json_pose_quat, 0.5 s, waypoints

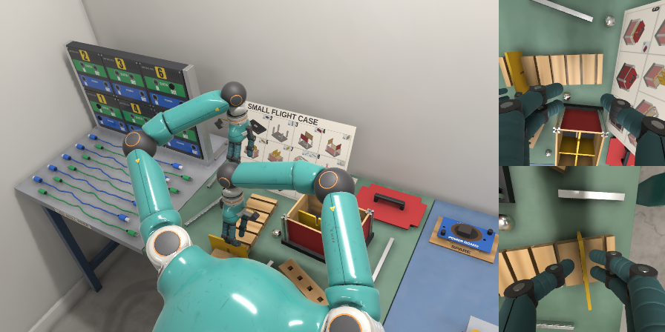R 313 216 111, -8 0 -100, -100 -1 8, 18, tips 0 -18 145, 12 17 147, -12 17 147. L 499 290 249, 0 0 -100, 100 0 0, 44, tips 0 31 145, 12 -30 147, -12 -30 147. Base. Camera -337 -371 1124, 60 47 -65, 52 -84 -12
{"right": {"position": [0.313, 0.216, 0.111], "rotation": [0.030, 0.709, -0.704, -0.029], "gripper": 0.018, "thumb": [0.000, -0.018, 0.145], "index": [0.012, 0.017, 0.147], "middle": [-0.012, 0.017, 0.147]}, "left": {"position": [0.499, 0.290, 0.249], "rotation": [0.001, -0.708, -0.706, 0.002], "gripper": 0.044, "thumb": [0.000, 0.031, 0.145], "index": [0.012, -0.030, 0.147], "middle": [-0.012, -0.030, 0.147]}, "base": [0.000, 0.000, 0.000]}

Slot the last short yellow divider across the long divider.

{"right": {"position": [0.306, 0.226, 0.102], "rotation": [0.034, 0.735, -0.677, -0.030], "middle": [-0.012, 0.018, 0.147]}, "left": {"position": [0.499, 0.290, 0.248], "thumb": [0.000, 0.032, 0.145], "index": [0.012, -0.030, 0.146]}}
